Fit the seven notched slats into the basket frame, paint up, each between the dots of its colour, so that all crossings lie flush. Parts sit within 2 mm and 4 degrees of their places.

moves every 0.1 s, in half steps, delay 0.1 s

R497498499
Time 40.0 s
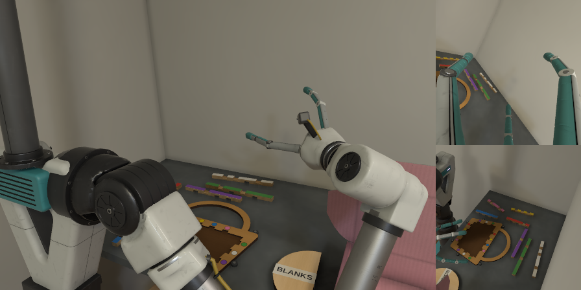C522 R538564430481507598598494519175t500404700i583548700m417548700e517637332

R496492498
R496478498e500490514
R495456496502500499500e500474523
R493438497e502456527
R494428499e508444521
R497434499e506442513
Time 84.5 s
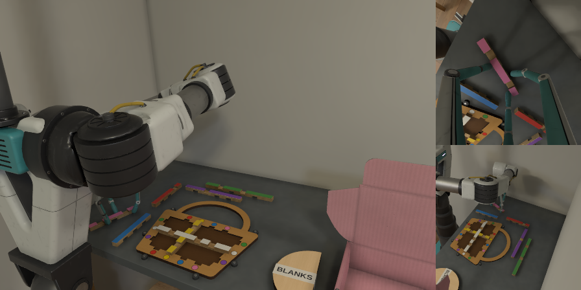C522 R411643473500600500533500595059t500452700i510506699m458524699e493541453

Ri496498499
Ri494498498
Rt500501499i493497497m502500499
Ri492496497m504500500
Rt500502499i492496497m505501500
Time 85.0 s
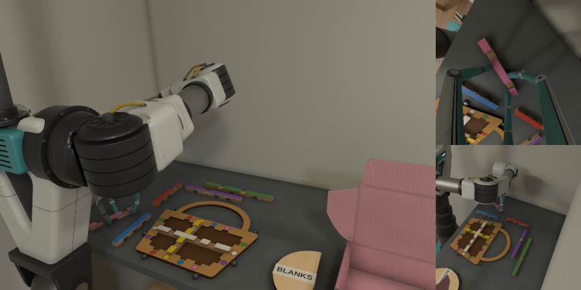C522 R411643473500600500533500595051t500455700i504503698m460522699e493541453

Rm507501500
Rm508501499
Rt500502500m508501499
hold
hold
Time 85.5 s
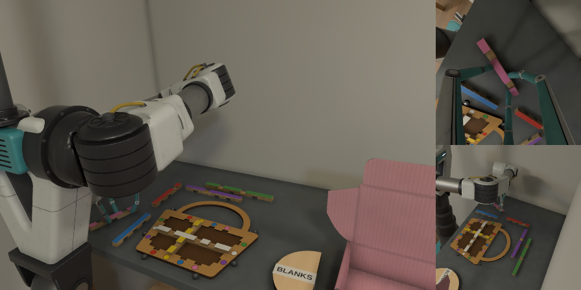C522 R411643473500600500533500595050t500455699i504502699m462523699e493541453

R502484496500498500500
R509468492
R527456483500496500500e532464483
R549452472500494500500e555458471
R573454459500490500500e577460457
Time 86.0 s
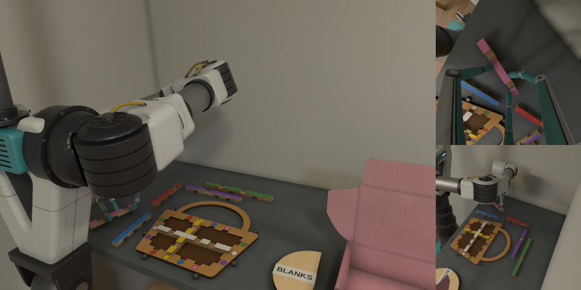C522 R413639472500600500532500595050t500455699i505503699m462523699e495539452

R593462449500488500500
R606468443499486498500
R613476439499486498500
R615480438499486498500
R616484437499486498500
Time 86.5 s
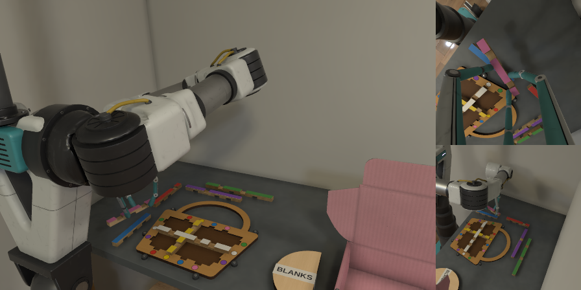C522 R432632463499600501523500597050t500455699i505503699m462523699e514532440

R616488437499486498500e603488393
R617492439499484498500e600490384
R616494437499484498500e594496375
R617496439499486498500e593502362
R616500437499486498500e583510357
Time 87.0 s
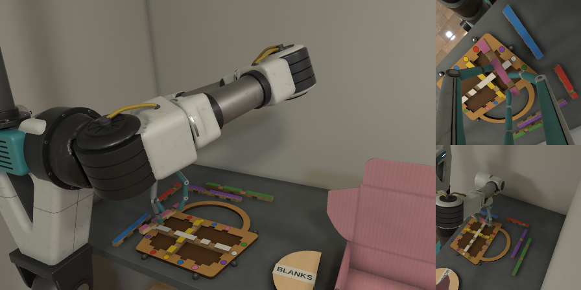C522 R457630450499600501513499599050t500455699i505503699m462523699e535529418

R616504437499486498500e573518349
R610506441499486498500e563516348
R597512444499488498500e547520360
R579518456499490498500
R558524469499492498500
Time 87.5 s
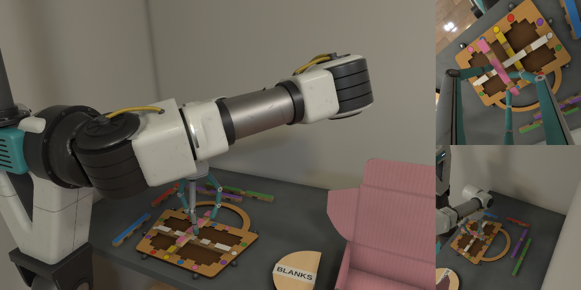C522 R481631437499600501503499600050t500455699i505503699m462523699e550532388

R533526482
R514526492
R502520499
R497514499
R497508499
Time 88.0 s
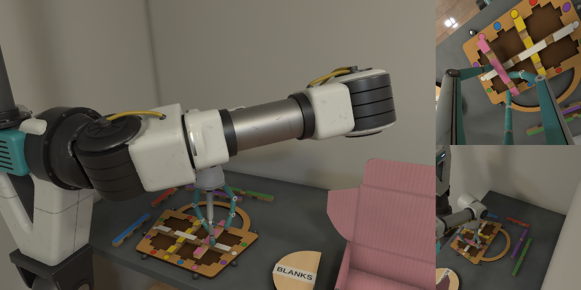C522 R489636433500600500500500600050t500455699i505503699m462523699e552536379

hold
R497502499
hold
hold
hold
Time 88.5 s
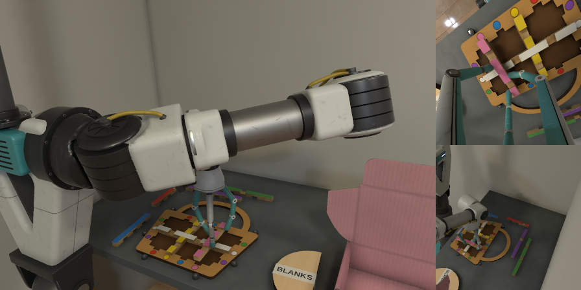C522 R489638433500600500500500600050t500455699i505503699m462523699e552537379

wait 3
R497504499
R499510498
R499514498
R497512499
R497508499
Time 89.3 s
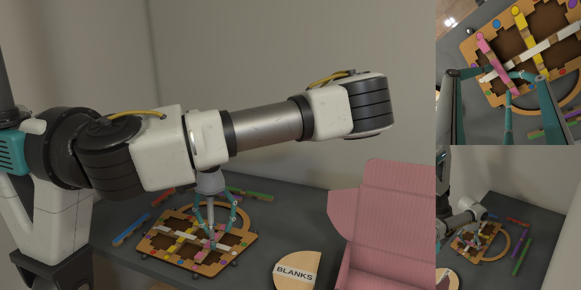C522 R489640433500600500500500600050t500455699i505503699m462523699e552537379

R496504500
R496502500
hold
R497500499
R499502498
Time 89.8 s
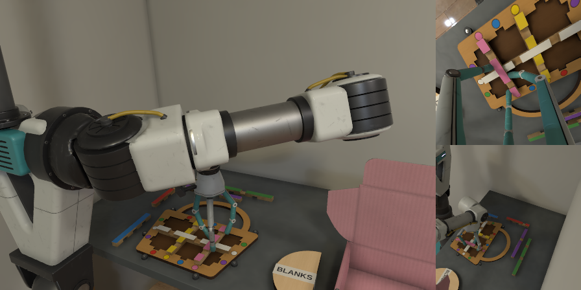C522 R489641433500600500500500600050t500455699i505502699m462523699e552538380

hold
R500502500
R498502501
R497504499
hold
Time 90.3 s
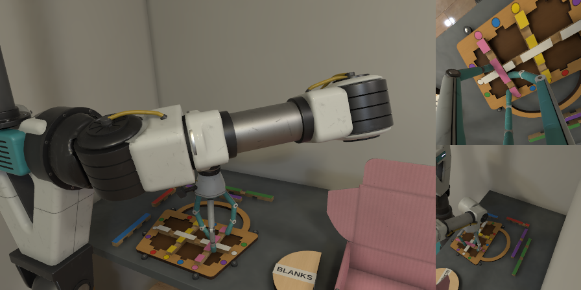C522 R489642433500600500500500600050t500455699i505503699m462523699e553538380

hold
hold
Rt500494500i504502499m495503500
Rt500491500m492505500
Rt500490500m491505500
Rt500498500i505503501m496502500
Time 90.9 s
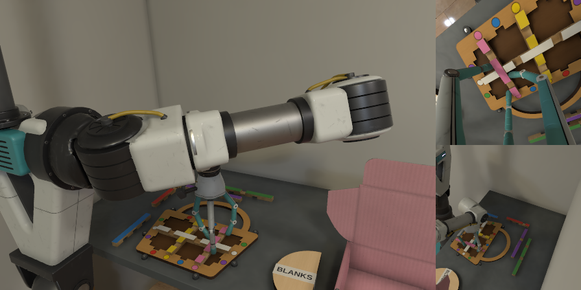C522 R489642433500600500500500600058t500450699i507504698m459526699e553539380

Rt500503500i503502501m500499500
Rt500505500m502498500
Rm504497500
Rm502498500
hold
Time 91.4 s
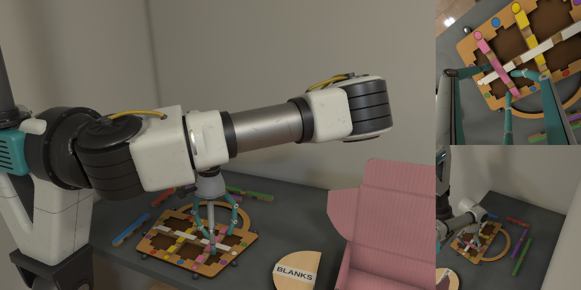C522 R489642433500600500500500600061t500450699i511506699m458525699e553539380

Rm499500500
Rm499501500
Ri500500501
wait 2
R497494499
R500484500
R502462503506506499500
R504440514511514495500e501474471
R509426537522536493500e502468468
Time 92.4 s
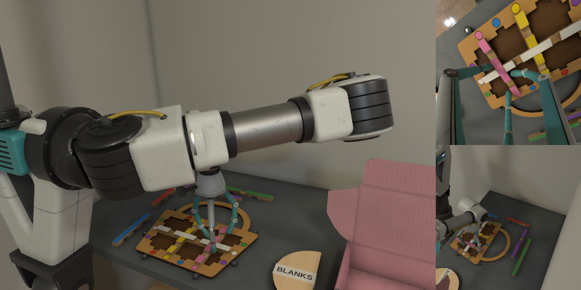C522 R489640433500600501500499600061t500451699i511506700m458525699e553538379

R515424562529556494500e499466479
R522434588537578498500e496474490
R528446605537592503500
R531458615539598509500
R534468623537600515500
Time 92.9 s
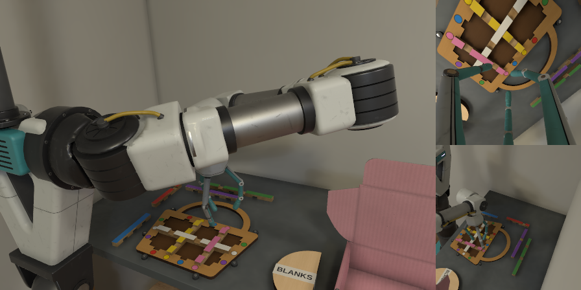C522 R494626448507598519539480590061t500451699i511506700m458525699e552531377

R535476624536598520500
R535484624535594523500
R534492623532588525500e493512542
R532496616529580524500e491514546
R529502604524568523500e490514544
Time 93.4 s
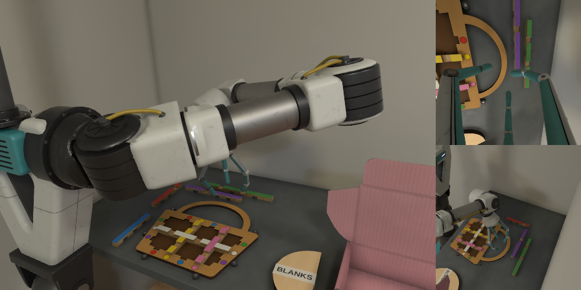C522 R502622474513593535589473538061t500451699i511506700m458525699e550533386

R524506588519554519500
R518512567513536513500
R512512546510522508500
R506508525
hold
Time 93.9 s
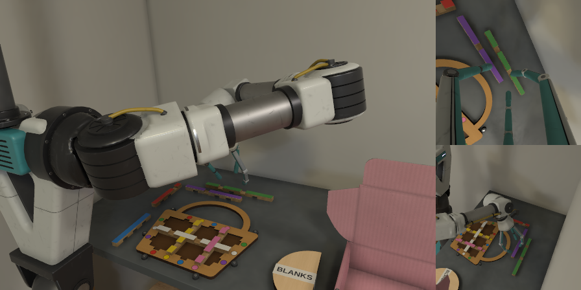C522 R507623492516590541598483500061t500451699i511506700m458525699e548535395

hold
R497498499500500500500
hold
hold
R499508506490500504500
R501520513481500507500
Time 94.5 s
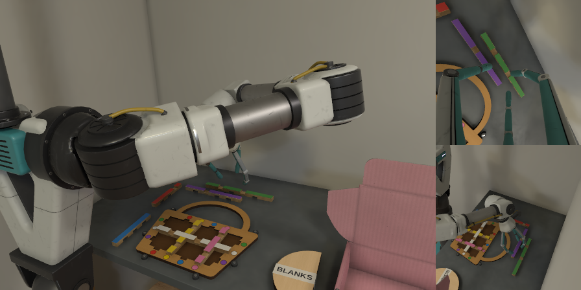C522 R508624494516589542599484498061t500451699i511506700m458525699e548536395

R507532526469500510500
R511540533462498514500
R512544538456498516500
R512548538454498517500
R508552532458498516500
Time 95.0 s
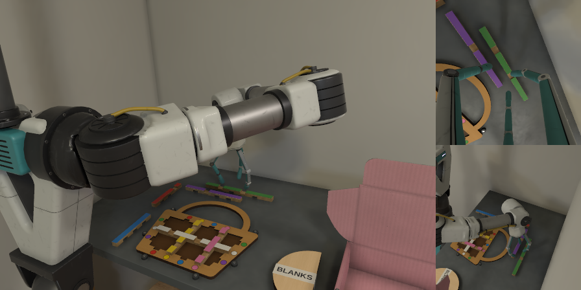C522 R510632498508598519600492501061t500451699i511506700m458525699e544539406

R504554526468498513500
R502546515479500508500
R500536507490500504500
R500520500
hold
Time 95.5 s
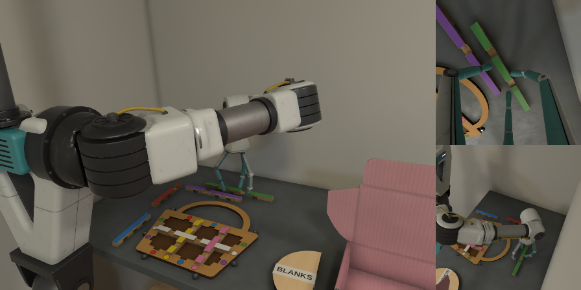C522 R510642501500600500600500503061t500451699i511506700m458525699e537547419

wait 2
R497498499
hold
Rt500505500i493496498m503498500
hold
Ri494496498
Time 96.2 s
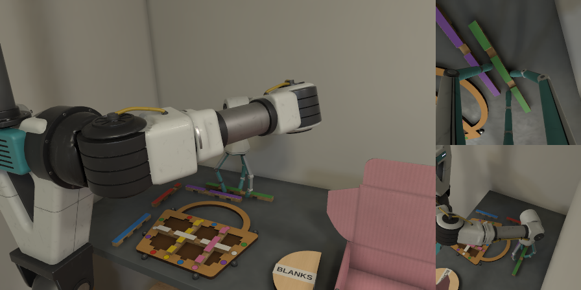C522 R511643501500600500600500503056t500453699i508504699m459524699e537548419

Ri496498499
Rt500501501i494497499
Rm502499500
Rt500502501i494497499m504499501
Ri493497498m505499501
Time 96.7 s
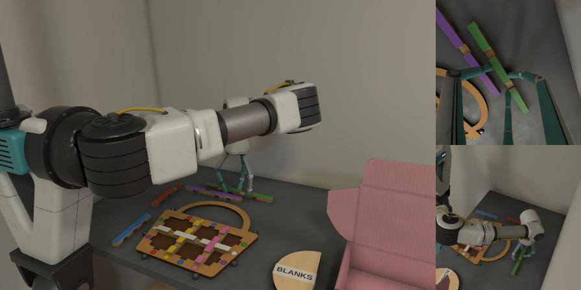C522 R511643501500600500600500503051t500455700i504502699m460522699e537548419

Rt500503500i493497497m507499501
Rt500503499m507500500
Rt500501499i494497497m507501499
hold
hold
hold
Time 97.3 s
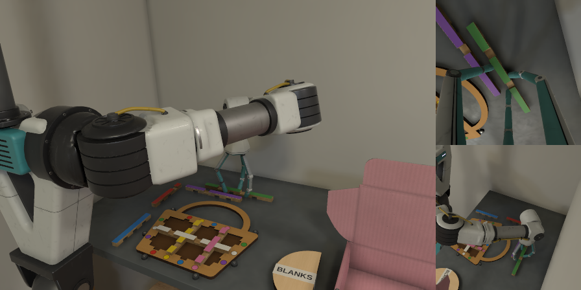C522 R511643501500600500600500503050t500455700i505503699m463522700e537548419

R495482496
R492468491
R484452475
R472448454e519466470
R459448431
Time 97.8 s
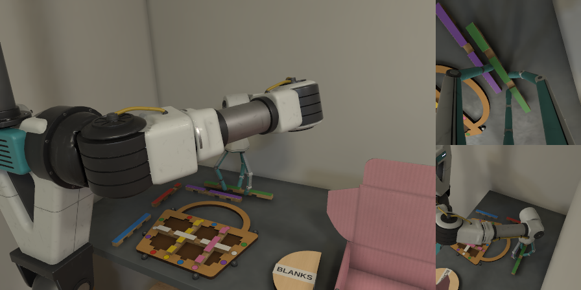C522 R510640500500600500600500503050t500455700i505503699m463522700e538546417

R447454411500502500500
R439464394
R435474387
R433480384498502501500
R433488384e525486445
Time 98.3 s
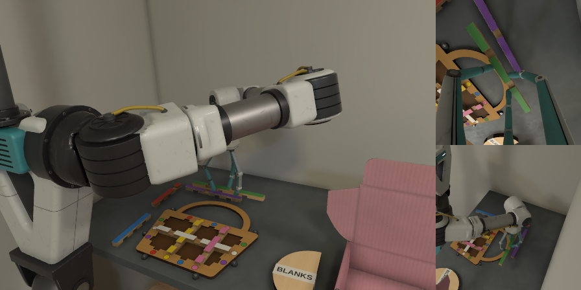C522 R500631482500600501600500502050t500455700i505503699m463522700e544539407

R432492382498502501500
R433498384
R437504391498502501500
R443510401
R453518421
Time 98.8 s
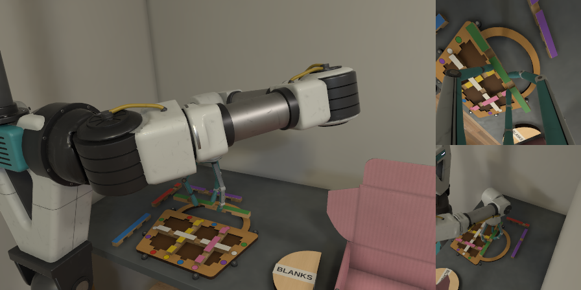C522 R487630459500600501600500501050t500455700i505503699m463522700e548537397

R463526441
R476530465
R488528484e502510499
R494522494
R497514499
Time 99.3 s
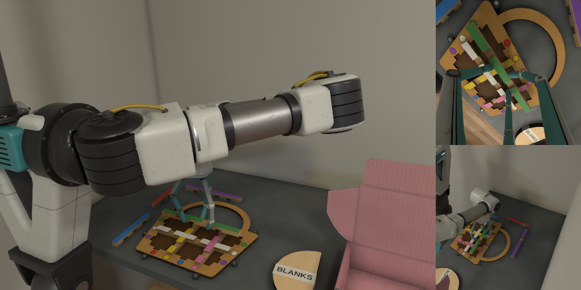C522 R480635447500600500600500500050t500455700i505503699m463522700e549540395

R497506499
R497502499
R497502499
hold
hold
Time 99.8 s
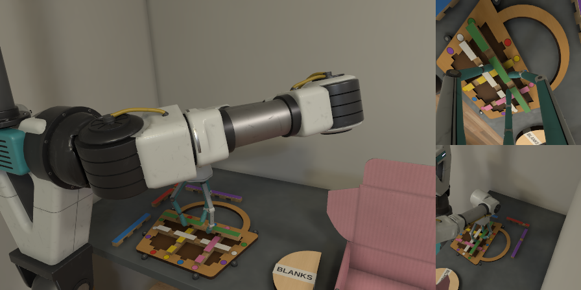C522 R480638447500600500600500500050t500455700i505503699m463522700e548541396

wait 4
R496504498502502499500
R496510498
R498514497
R499512498502500499500
R499508498
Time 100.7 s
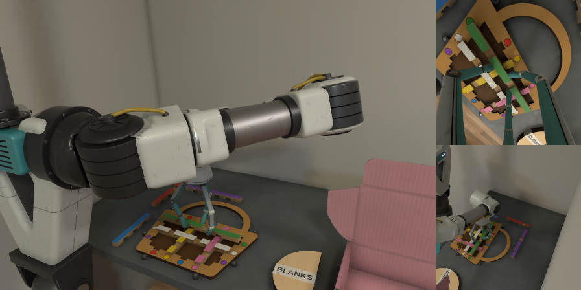C522 R480639447500600501600500499050t500455700i505503699m463522700e548542396

hold
R497502499
R496502500
hold
R494500499
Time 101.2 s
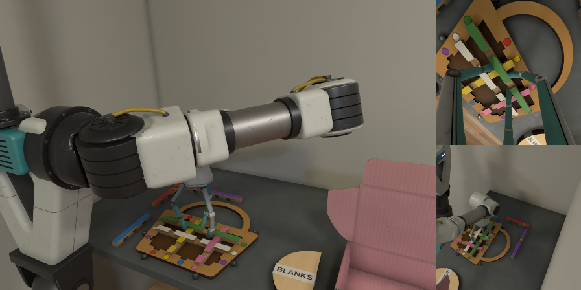C522 R480641447500600501600500500050t500455700i505503699m463522700e548542396

R496500498
R498500497
R499502498
R500504500
hold
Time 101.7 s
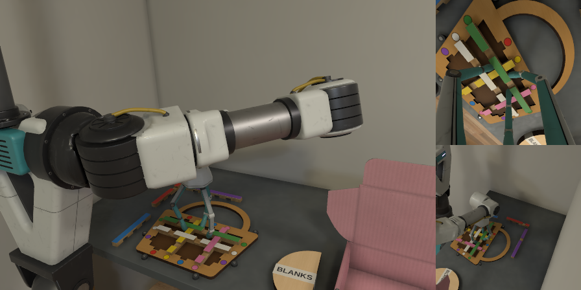C522 R480642446500600501600500500050t500455699i505503699m463522700e548543396

hold
hold
Rt500494500i504502499m495503500
Rt500491500m492505500
Rt500490500m491505500
Rt500498500i505503501m496502500
